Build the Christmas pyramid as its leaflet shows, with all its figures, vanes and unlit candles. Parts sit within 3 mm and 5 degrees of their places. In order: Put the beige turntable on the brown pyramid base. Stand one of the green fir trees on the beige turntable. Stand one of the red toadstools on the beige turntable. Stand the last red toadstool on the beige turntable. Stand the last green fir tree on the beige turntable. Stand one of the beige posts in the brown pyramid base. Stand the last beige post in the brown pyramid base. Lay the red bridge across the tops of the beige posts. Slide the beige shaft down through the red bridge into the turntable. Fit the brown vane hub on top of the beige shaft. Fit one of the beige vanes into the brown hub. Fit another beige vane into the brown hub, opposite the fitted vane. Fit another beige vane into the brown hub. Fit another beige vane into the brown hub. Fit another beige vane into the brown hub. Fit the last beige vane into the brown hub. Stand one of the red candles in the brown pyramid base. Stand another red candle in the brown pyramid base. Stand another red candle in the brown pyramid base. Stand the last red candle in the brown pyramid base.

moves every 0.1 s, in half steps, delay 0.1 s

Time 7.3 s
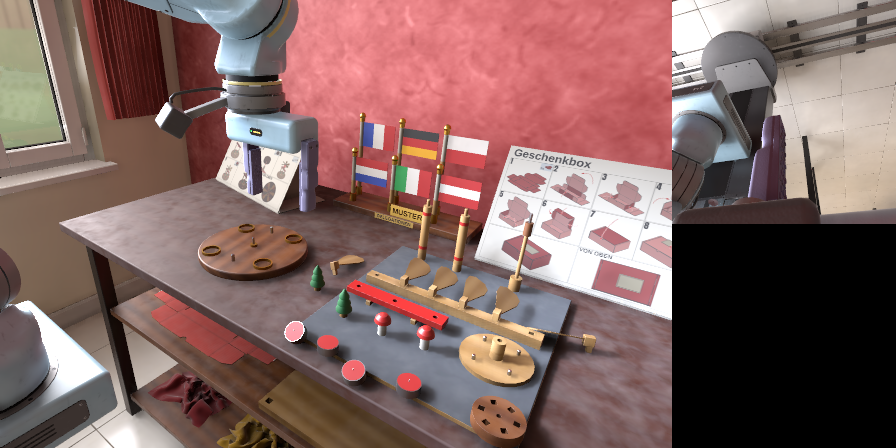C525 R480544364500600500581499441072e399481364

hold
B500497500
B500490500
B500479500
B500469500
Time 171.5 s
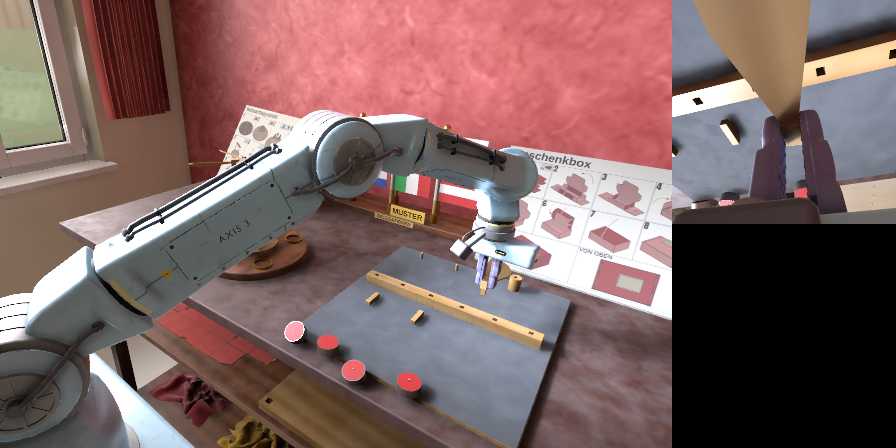C525 R571600411499600498577500437011e501532376

R413462552501518502500
R412462555500518500500e444448514
R414464554500516500500e446454514
R414462554500516500500
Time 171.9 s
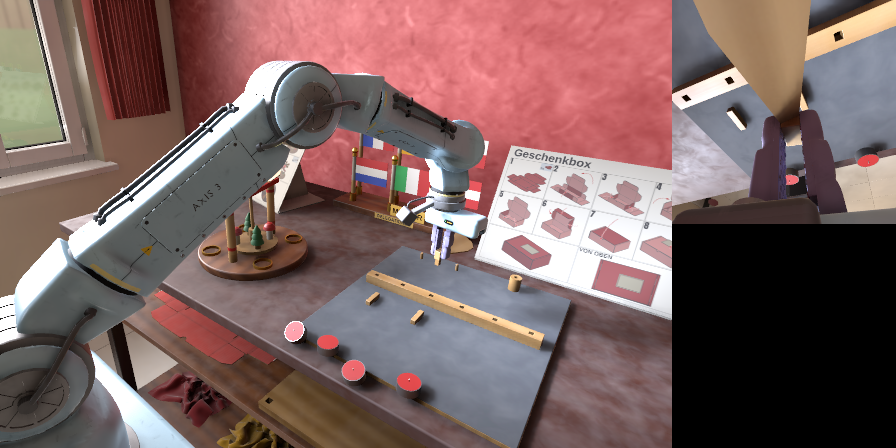C525 R552592423499600499568500427011e488518380

R414462554500518500500
R414464554500518500500
R415464552502516501500
R414464554502516501500
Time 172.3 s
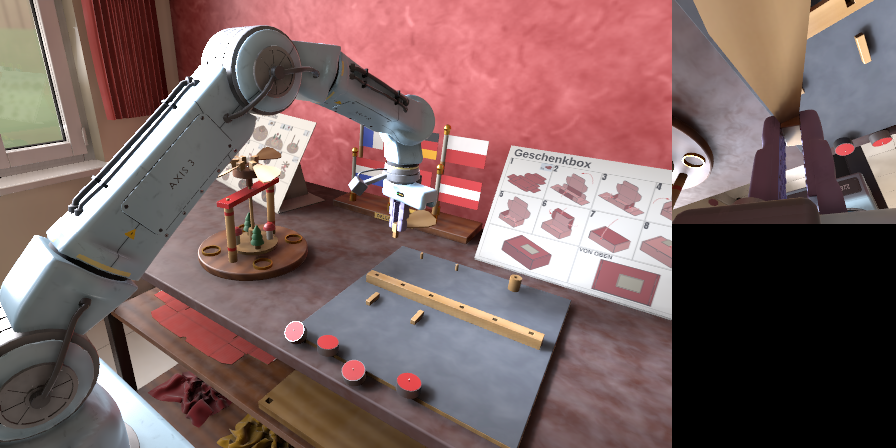C525 R533584435500600499558500418011e475510384

R414462554500516500500
R414464554500516500500
R411464553500518500500
R414462554500518500500
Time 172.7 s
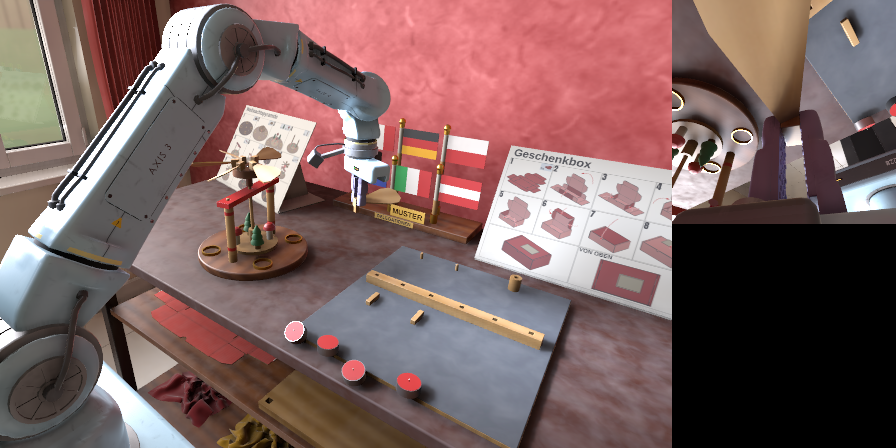C525 R514576448499600500547501412011e463505387

R414464554500516500500
R414464554500516500500
R412462555502518499500
R414462554502518499500
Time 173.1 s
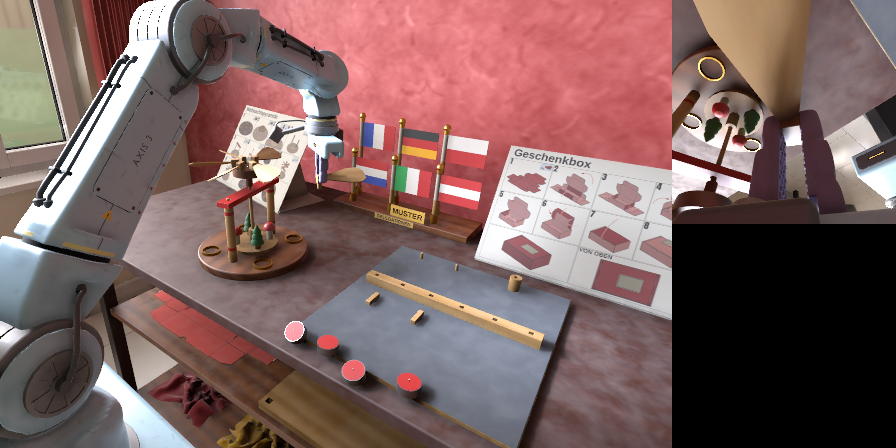C525 R494568460500600500535500406011e452503392

R413464552500516500500
R412466555500516500500
R415472553500516500500
R421482550500516500500
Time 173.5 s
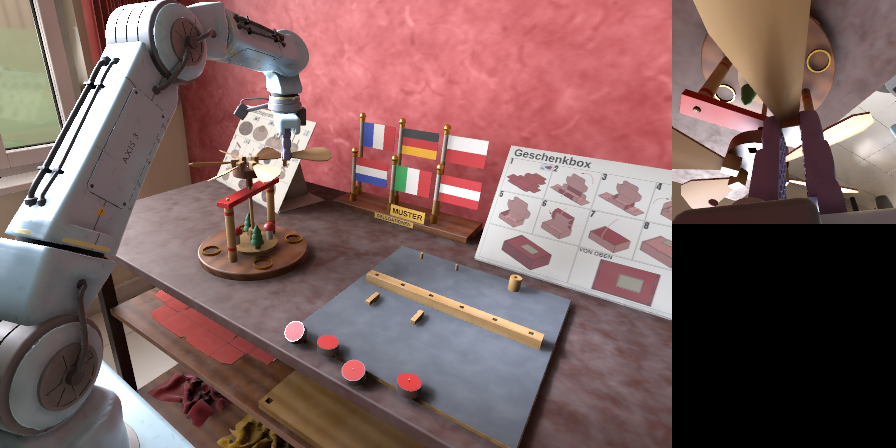C525 R475559472500600501522501402011e443505397

R440500538502512499500
R466524520502506499500
R489528505
hold
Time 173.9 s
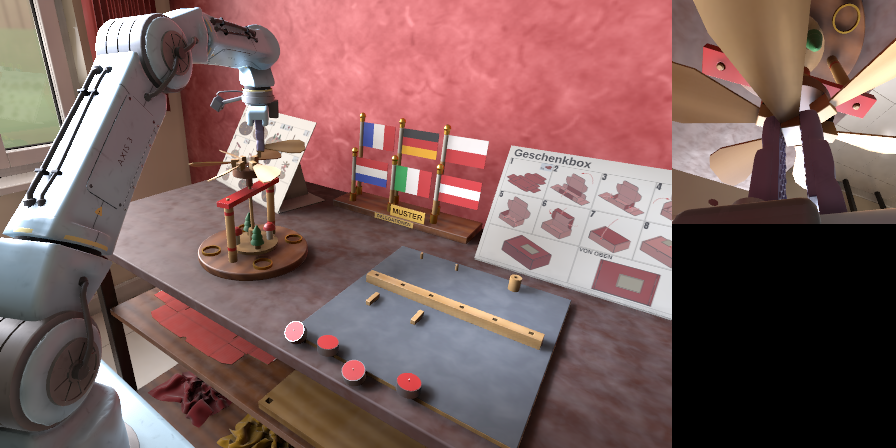C525 R462559480501600501513501401011e437508402

R498502501
hold
hold
R499506498500502500500
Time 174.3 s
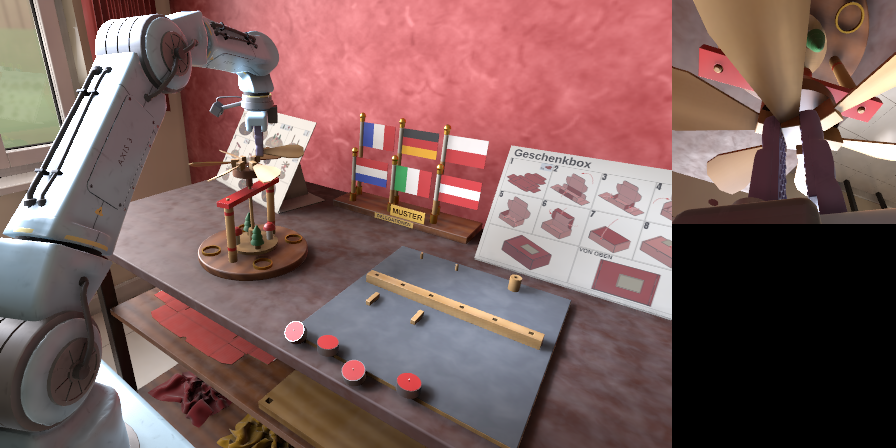C525 R461561480501600502513501401011e436508402

R499512496
R499512496
R499510498
R500512500
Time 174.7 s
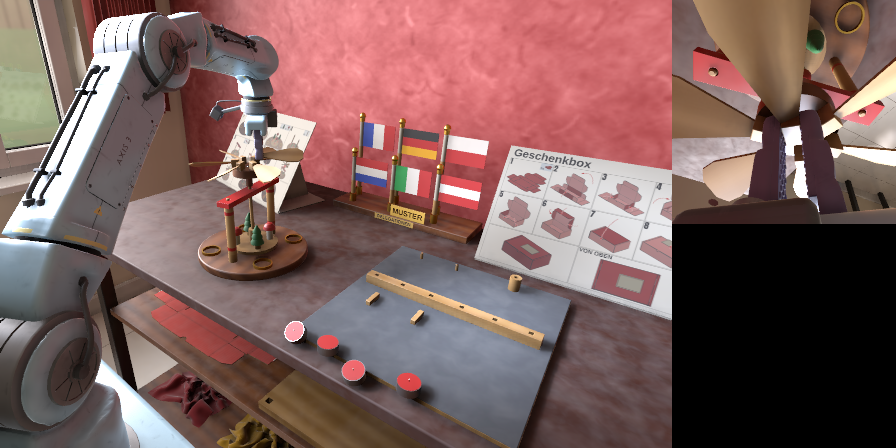C525 R461563480501600502512501401011e436508402

R502516501
R502512501498500501500
R502508501
R504506501
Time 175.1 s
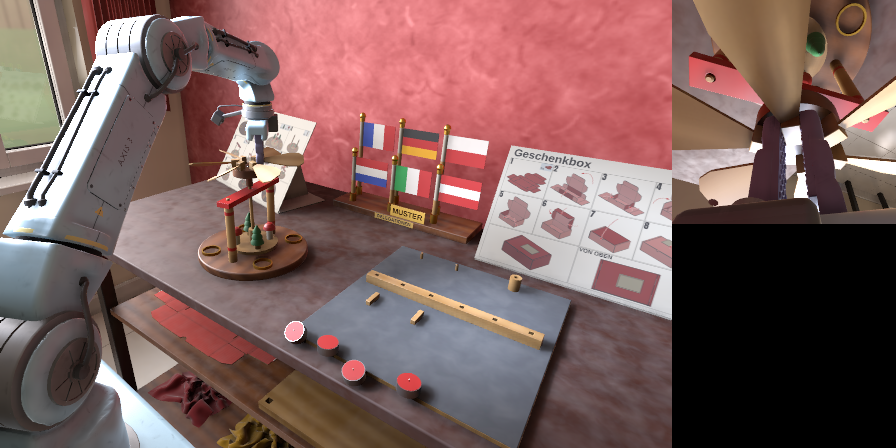C525 R462566480500600501512501401011e436509402

R504504501
hold
hold
R500500500500500500510
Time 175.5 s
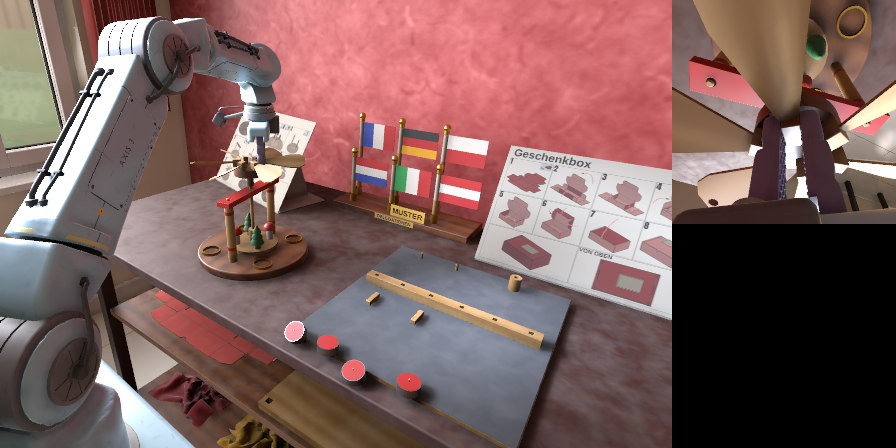C525 R462567480500600501512501401011e437509403

R500500500500500500505
hold
hold
hold
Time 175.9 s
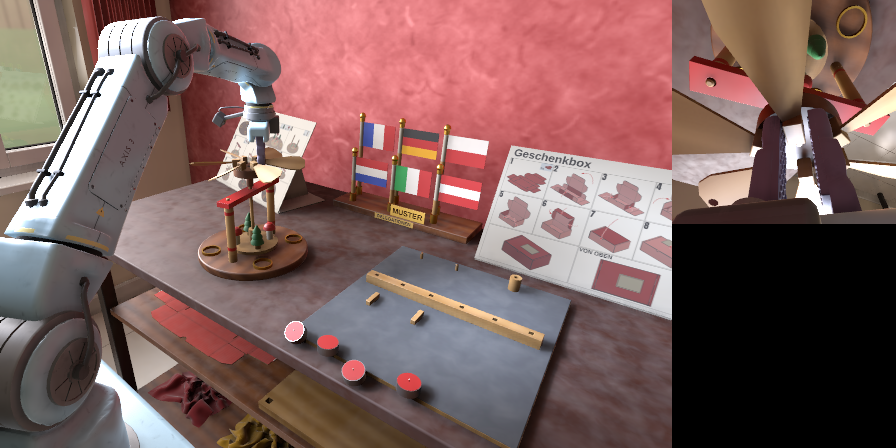C525 R462567480500600501512501401016e437509403

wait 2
R500480500
R499456502
R500430500
R505420494499502502500
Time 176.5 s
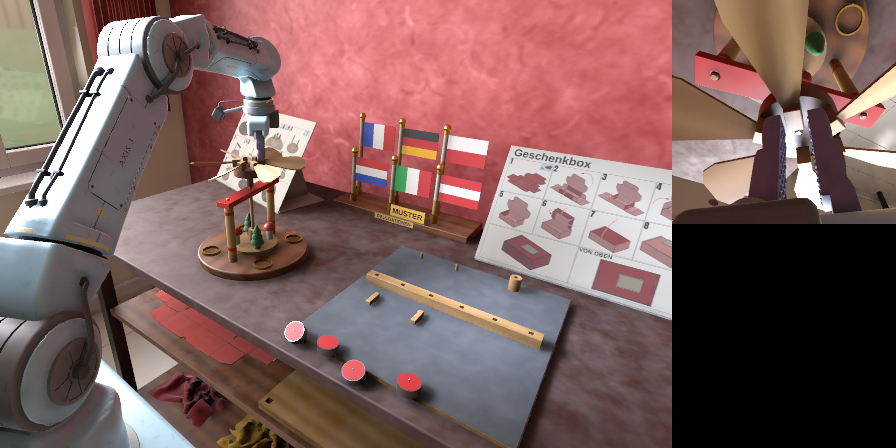C525 R462562480500600501512501401016e437509403

R524440468500504508500
R546476441504506513500
R558508425505508517500
R557532423505508517500
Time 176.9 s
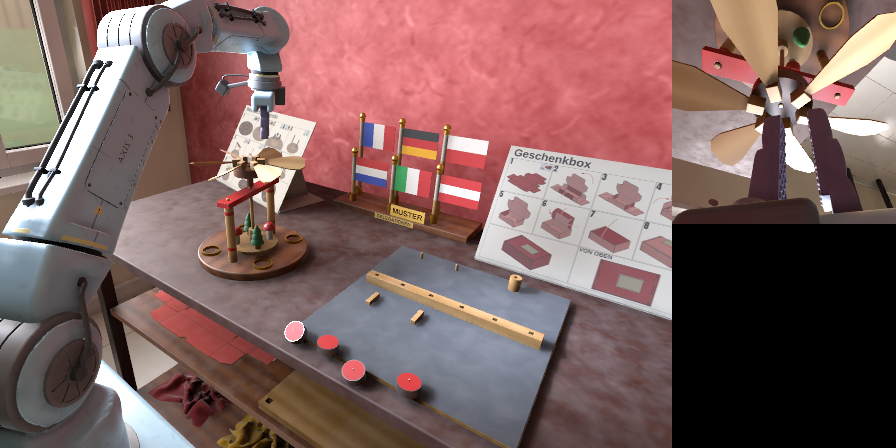C525 R467550473495600502509502400016e440504397

R556544426503508518500
R555542424503508518500
R558544425502508516500
R556542426502508516500
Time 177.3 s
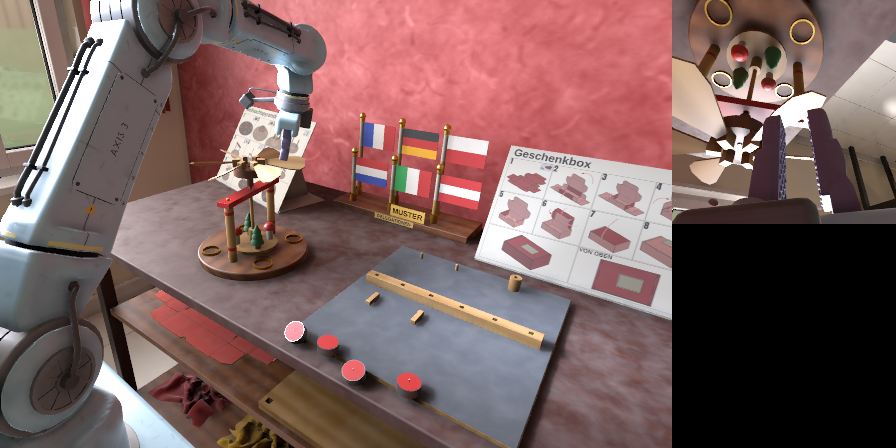C525 R479558456482598506502507400016e447497385

R555544424501508518500
R557544423501508518500
R556544426502508516500
R556544426502508516500
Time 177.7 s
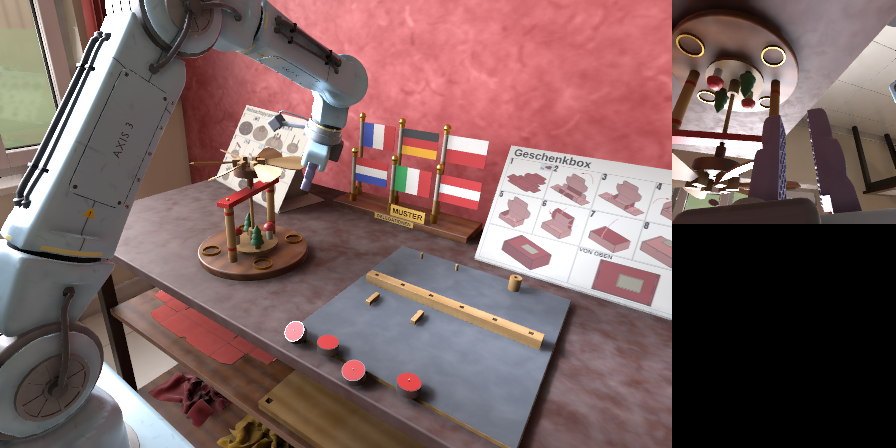C525 R491568440469595509495508400016e455495378

R556542426501508518500
R556544426501508518500
R556544426501506516500
R554542426501506516500
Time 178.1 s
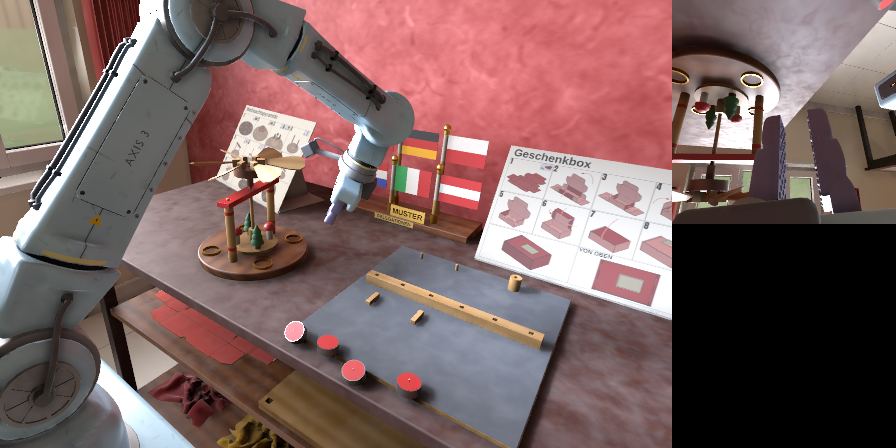C525 R503578423458590513488509401016e466497373

R556544426499506519500
R556544426499506519500
R556542426501508516500
R554542426501506516500
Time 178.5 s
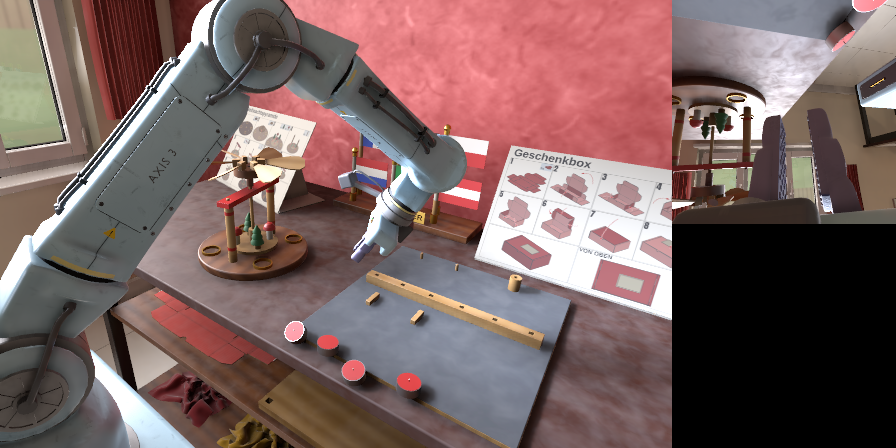C525 R516588406446583516482507402016e480504369

R554542426499506517500
R555544424499506519500
R555544424499506519500
R556544428499506517500
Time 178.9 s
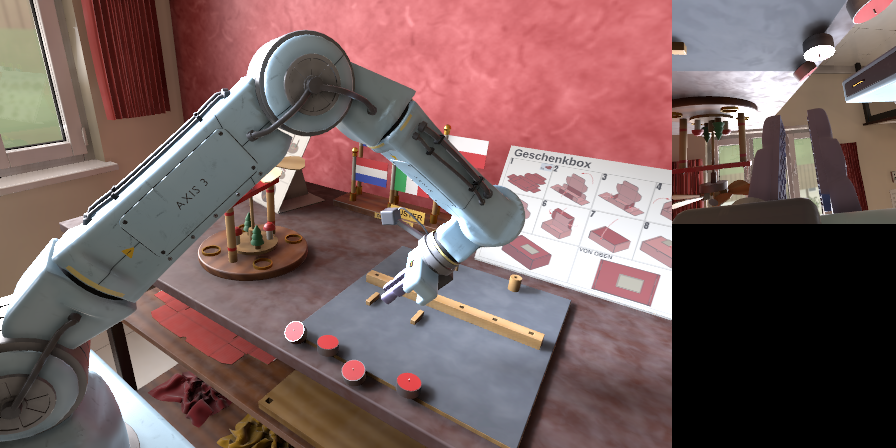C525 R528597389436575519476505403016e495514362

R554544428499506517500
R549542432499504517500
R531540456499502511500
R515536479499502504500
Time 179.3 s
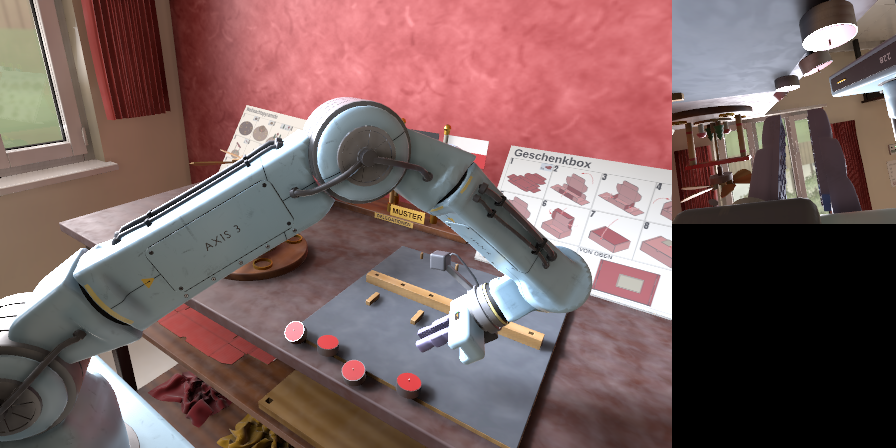C525 R539606373428566521472501404016e509529353

R505522494
hold
R500500500
hold
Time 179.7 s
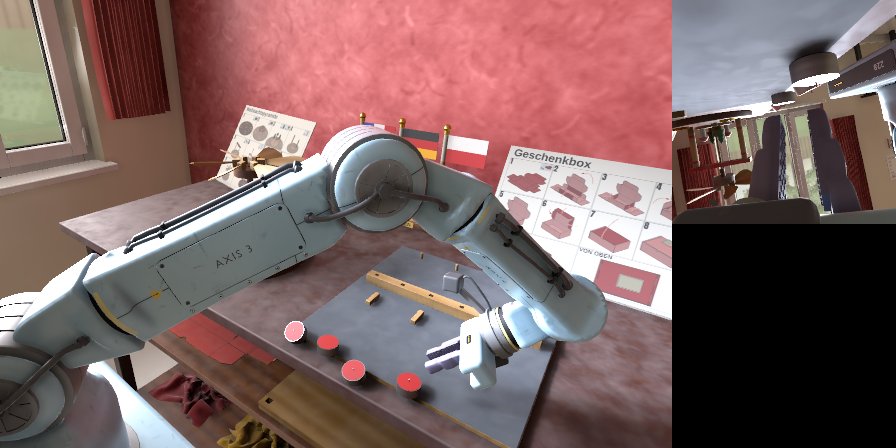C525 R541611371426564522471500404016e512534352

R500500500500500500534
hold
hold
hold
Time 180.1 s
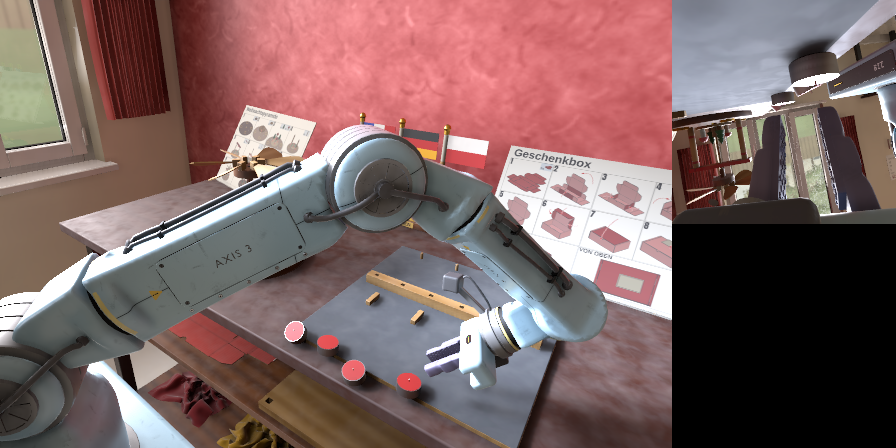C525 R541611371426564522471500404028e512534352

hold
hold
R498500501
R489508499502500499500
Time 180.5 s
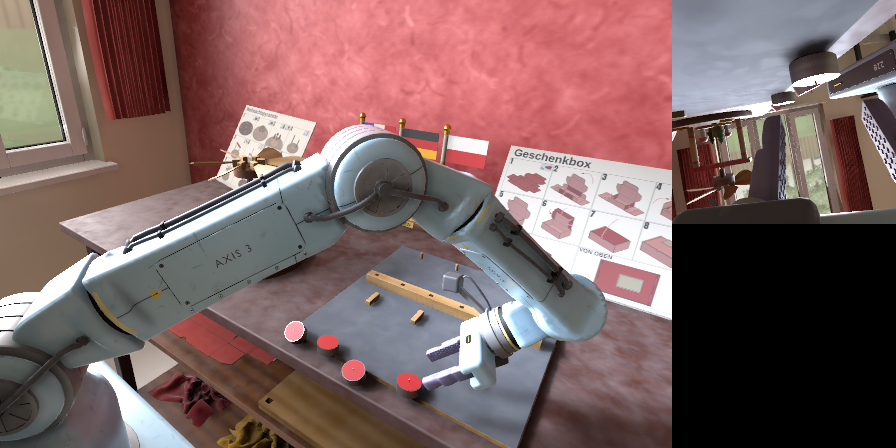C525 R541611371426564522471500404050e512534352

R479518500
R475524501502500499500
R474526503
R477524500
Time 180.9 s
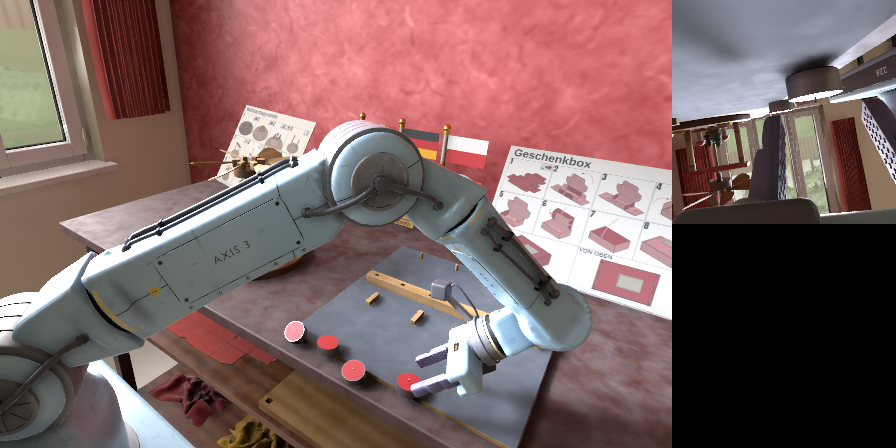C525 R537616371427564523471501404050e511533353

R483518499
R491510498
hold
hold
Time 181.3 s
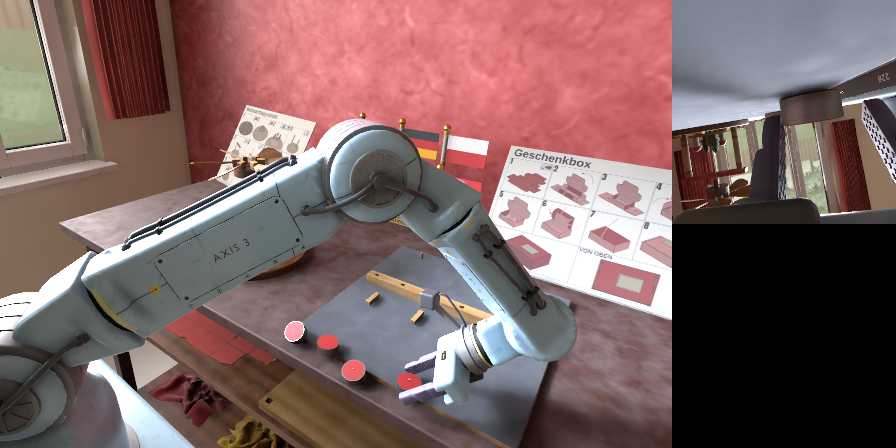C525 R534619371427564523471501404050e511532354

R500500500500500500486
hold
hold
hold
R500500500500500500497
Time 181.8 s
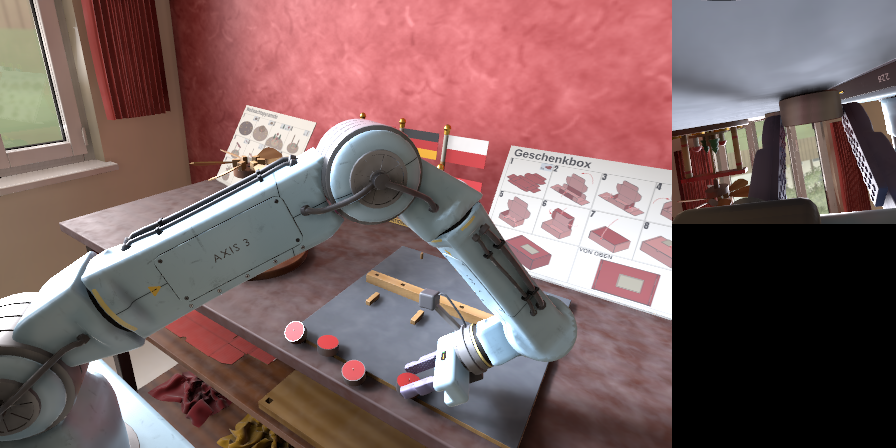C525 R534619371427564523471501404037e511532354

hold
R500496500
R500478500
R497462505
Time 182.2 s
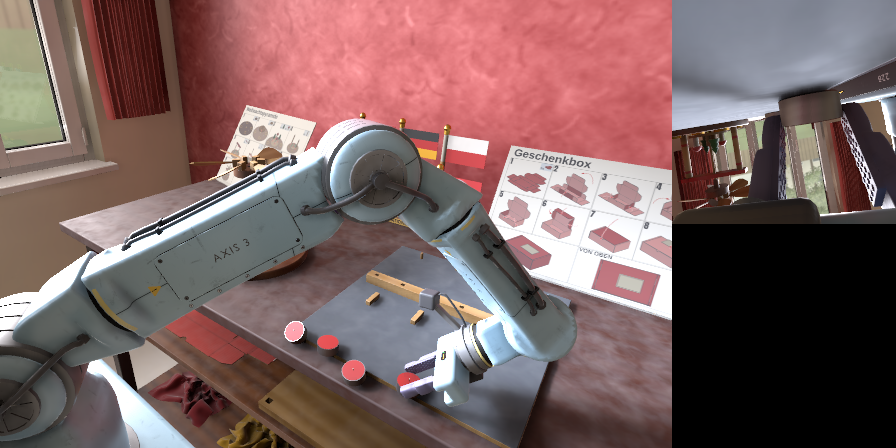C525 R534619371427564523471501404037e511532354

R487458535499506496500
R476464569497512490500
R465476589495516489500
R461488596495518489500
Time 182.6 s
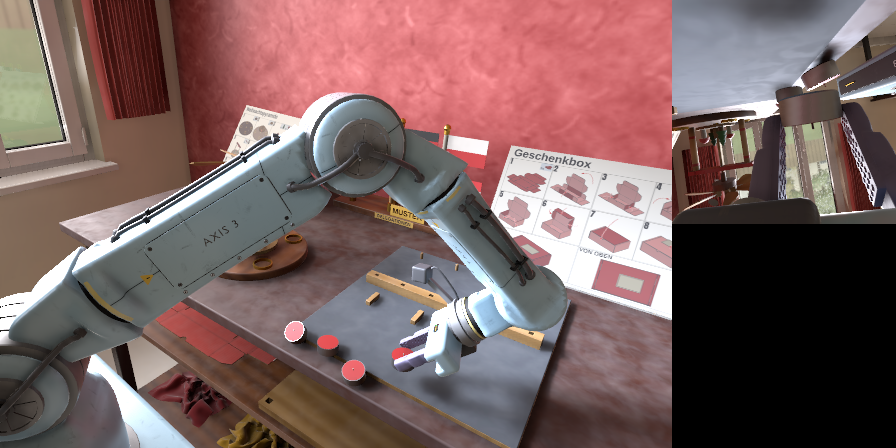C525 R531610379430567525467502406037e505524357

R460494601495518489500
R462494600495518489500e447476561
R462494600495520489500
R460494601495518489500
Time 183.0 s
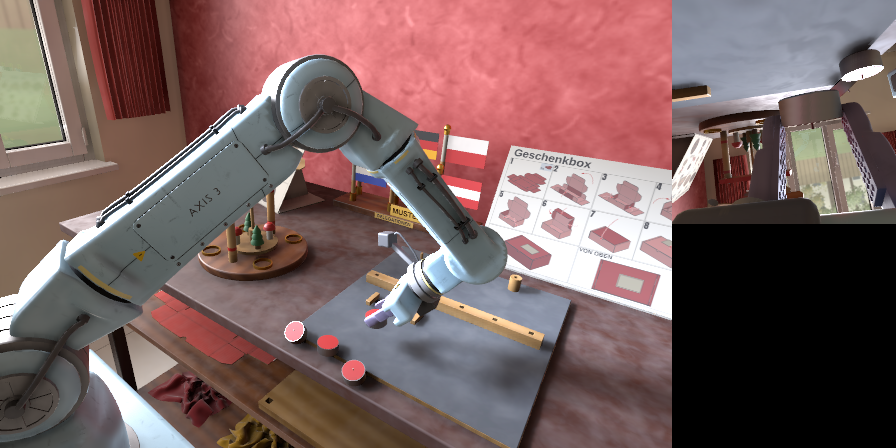C525 R523608401440573531455501411037e494518370

R460492601496518495500
R460494601501518502500
R458492601509518510500
R456490602516518518500
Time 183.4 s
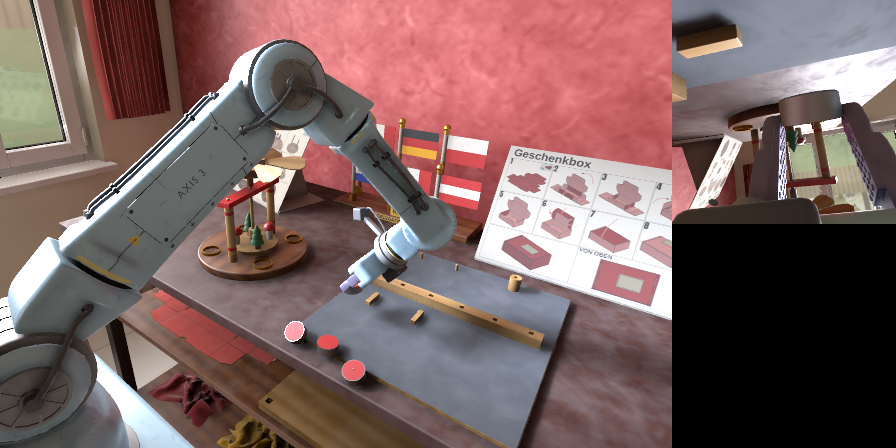C525 R514607423447576538442500418037e484515381

R458490601514518519500
R459490603510518514500
R457490604508520506500
R460492601502520501500
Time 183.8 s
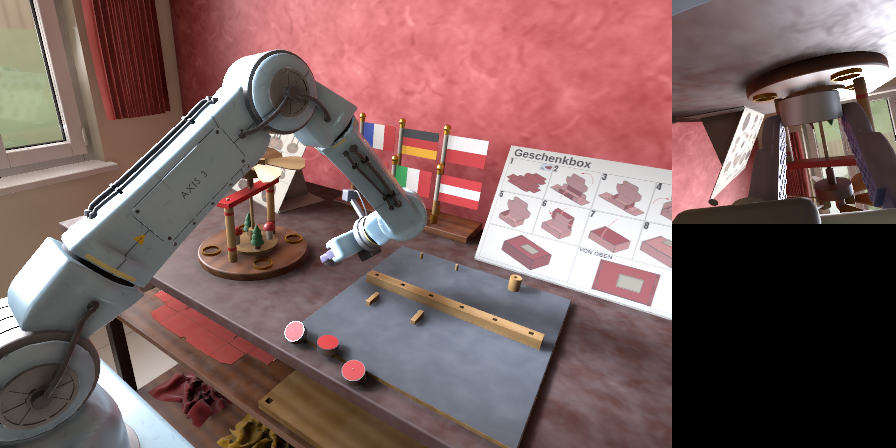C525 R505605446445566552432500427037e480518388

R462492598500518500500
R463496594502516499500
R470512571502512499500
R477524550
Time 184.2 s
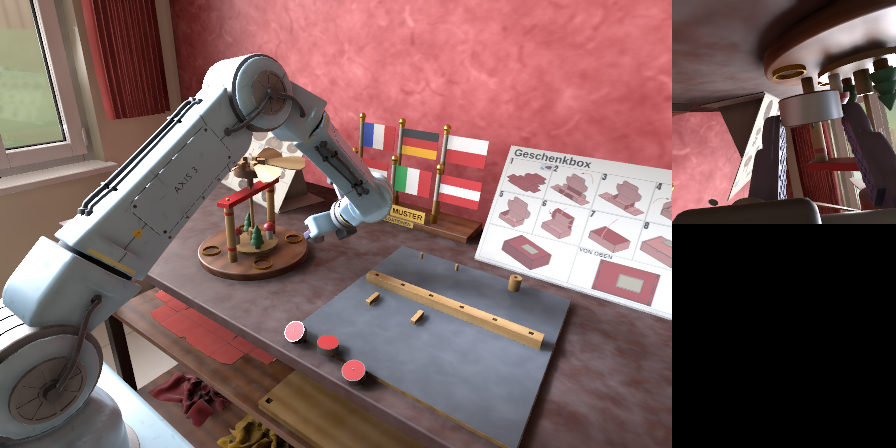C525 R496603468452565560422500437037e471520398

R477526542500502500500
R471522544
R472518541
R474514539
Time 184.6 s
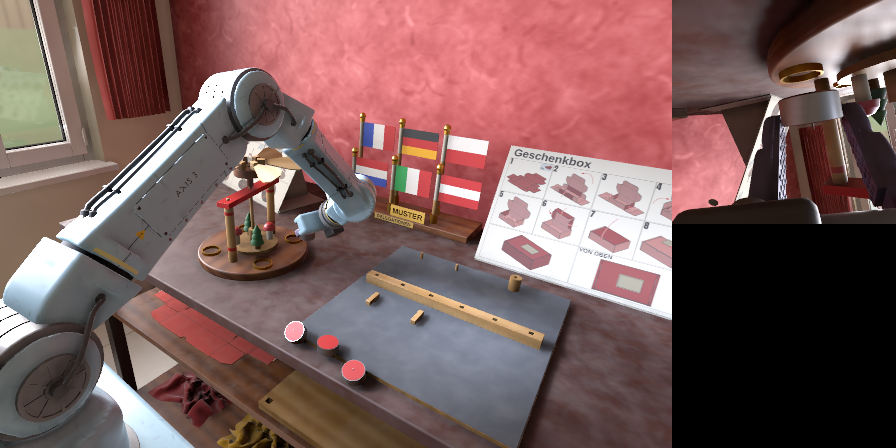C525 R490608479454564561420500440037e468525404

R473512537
R473514537
R478512533
R481510528
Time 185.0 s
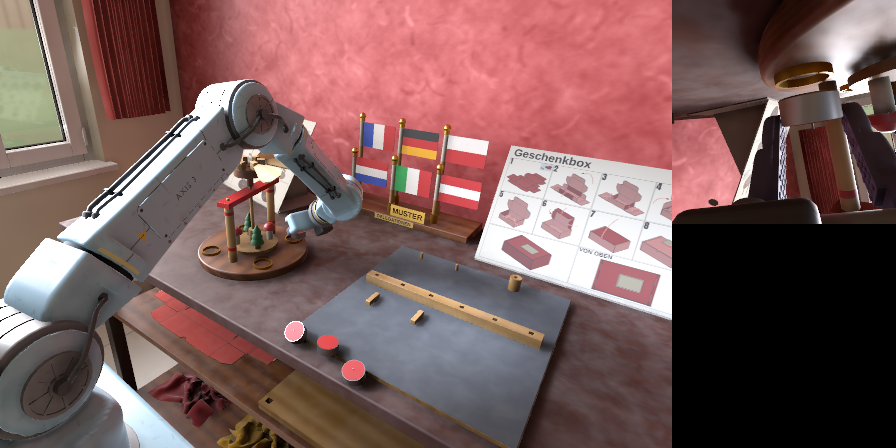C525 R485611488454564561420500440037e465529409

R488504516
hold
R500500500
hold
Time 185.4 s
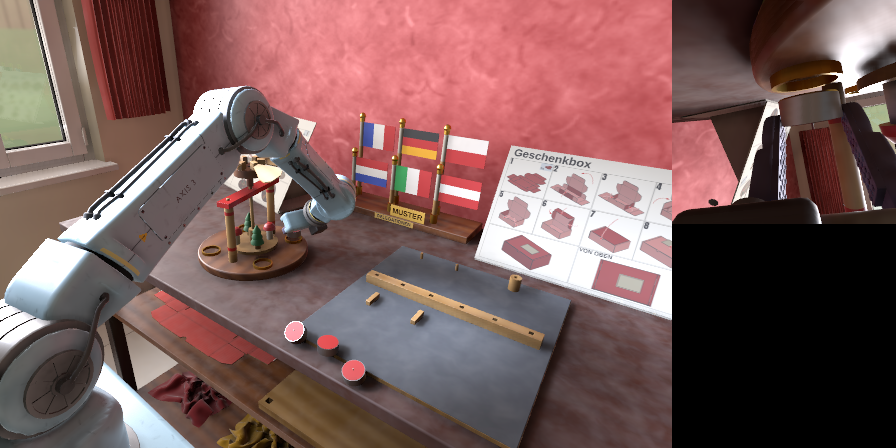C525 R482613492454564561420500440037e463531411

hold
R500504500
R499508498e493504506
R499510498e493504506
R498510501e499506504
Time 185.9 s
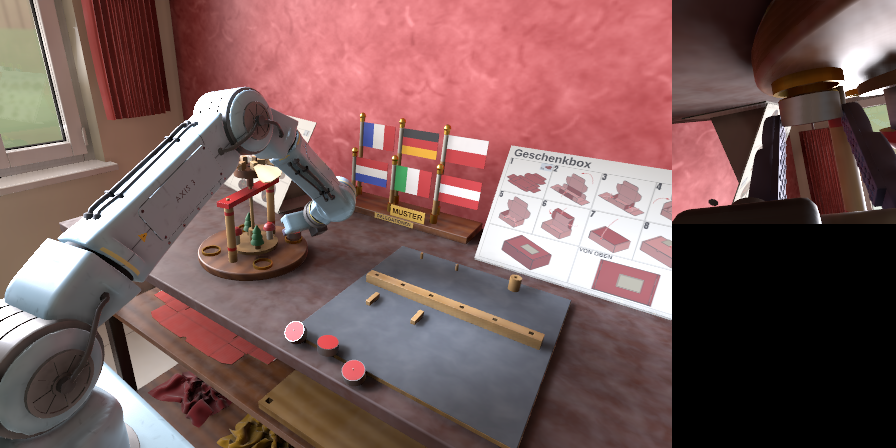C525 R482614492454564561420500440037e463532411

R502512499e502506501
R500512500
R500506500
R500502500
